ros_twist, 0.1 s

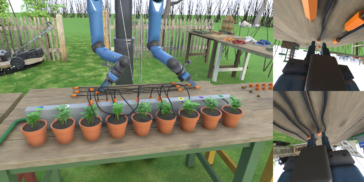R 361 -200 39, -1 -64 -77, 100 -1 0, 24. L 373 424 40, 2 74 -67, -100 3 0, 24. Base. Camera 1506 -200 518, -90 18 -40, 18 98 2

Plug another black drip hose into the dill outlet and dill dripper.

right_twist: {linear: {x: -0.009, y: -0.074, z: -0.058}, angular: {x: -0.33, y: 0.02, z: 0.02}}
right_gripper: {position: 0.024}
left_twist: {linear: {x: -0.003, y: 0.076, z: -0.052}, angular: {x: 0.00, y: 0.00, z: 0.00}}
left_gripper: {position: 0.024}
cmd_vel: {linear: {x: 0.000, y: 0.000}, angular: {z: 0.00}}
